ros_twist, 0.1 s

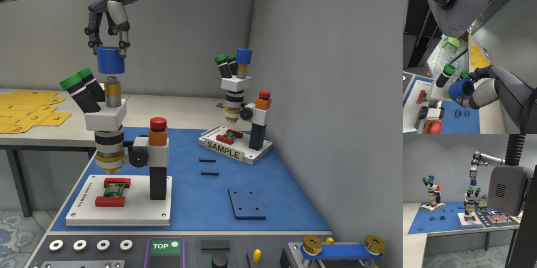R 356 -140 344, -1 0 -100, -40 91 0, 39, tips 12 14 104, 20 65 105, 4 65 105, -8 36 47. Base. Camera 166 -613 413, 60 68 -42, 77 -64 7

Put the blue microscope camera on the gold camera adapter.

twist: {linear: {x: 0.007, y: 0.008, z: -0.014}, angular: {x: 0.02, y: -0.04, z: 0.08}}
gripper: {position: 0.024}
thumb: {thumb_x: 0.000, thumb_y: 0.000, thumb_z: 0.000}
index: {index_x: 0.000, index_y: 0.000, index_z: 0.000}
middle: {middle_x: 0.000, middle_y: 0.000, middle_z: 0.000}
ring: {ring_x: 0.000, ring_y: 0.000, ring_z: 0.000}
cmd_vel: {linear: {x: 0.000, y: 0.000}, angular: {z: 0.00}}
